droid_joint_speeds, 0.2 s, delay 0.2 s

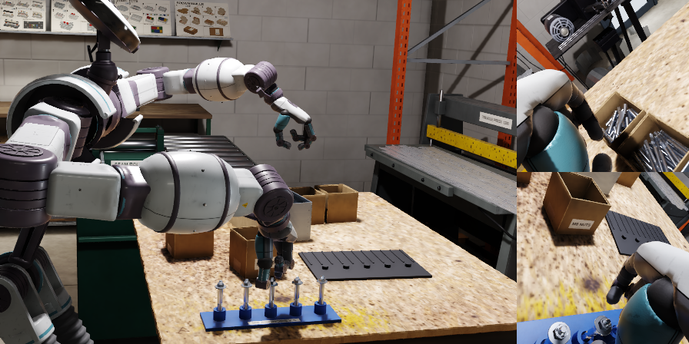R joints 93 86 -80 117 111 -55 -44, 537 -375 82, 0 0 -100, 40 92 0, 31, tips 24 22 136, 24 93 137, 9 54 92. L joints 129 84 -99 122 73 -68 41, 616 423 222, 0 0 -100, -100 0 0, 8, tips 24 -38 133, 26 -79 136, 9 -54 93. Torso joints 498. Base. Camera 481 -1726 615, 1 98 -21, 100 0 4

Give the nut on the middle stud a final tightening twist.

[0.01, 0.00, 0.02, 0.00, 0.01, -0.03, 0.01, 0.74, 0.000, 0.000, 0.000, 0.000, 0.000, 0.000, 0.000, 0.000, 0.000, 0.00, 0.00, 0.00, 0.00, 0.00, 0.00, 0.00, 0.94, 0.000, 0.000, 0.000, 0.000, 0.000, 0.000, 0.000, 0.000, 0.000, 0.000, 0.000, 0.000, 0.00]
